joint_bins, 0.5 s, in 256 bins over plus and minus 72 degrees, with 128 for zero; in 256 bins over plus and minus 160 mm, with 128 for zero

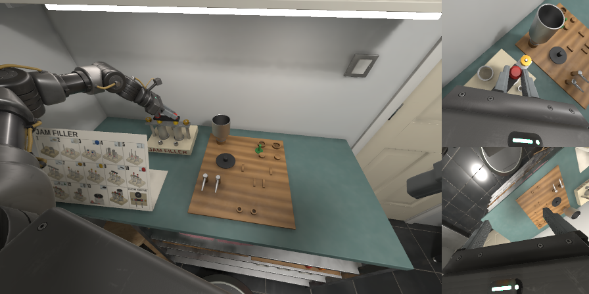R joints 151 41 -78 138 -69 59 -138, 263 -184 488, 11 16 -98, 20 96 18, 110. L joints 101 63 -115 77 -37 26 -109, 640 463 190, 47 -46 -75, -71 -71 -1, 25. Torso joints 807. Base. Head 21 46. Camera 122 27 643, 65 25 -72, 36 -93 0

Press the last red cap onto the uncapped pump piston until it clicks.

129 129 129 129 128 129 129 255 131 129 128 131 125 127 128 93 128 128 128 128 128 128
